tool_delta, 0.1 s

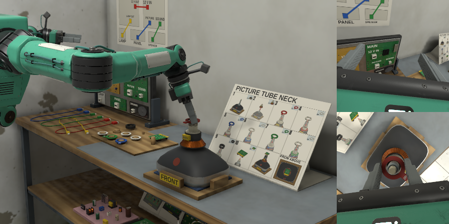R 81 421 1571, 34 94 1, 0 1 -100, 46. L -402 240 2256, 99 10 13, 13 2 -99, 110. Base. Camera 637, 0 25 97, 100 0 0

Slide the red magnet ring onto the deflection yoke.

R498500508500500500490 L500500500500500500500
